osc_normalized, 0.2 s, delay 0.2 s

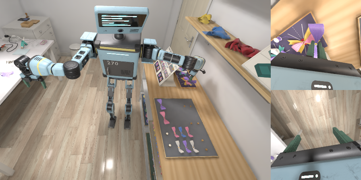R 376 -580 228, 0 0 -100, 0 100 0, 110. L -31 740 103, 0 -1 -100, 79 -61 0, 11. Base. Camera 1105 131 969, -72 3 -69, -4 100 8

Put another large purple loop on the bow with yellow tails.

[0.000, 0.000, 0.000, 0.000, 0.000, 0.000, -1.00, -0.112, -0.002, -0.053, 0.012, 0.000, 0.031, 1.00, 0.000, 0.000, 0.000]
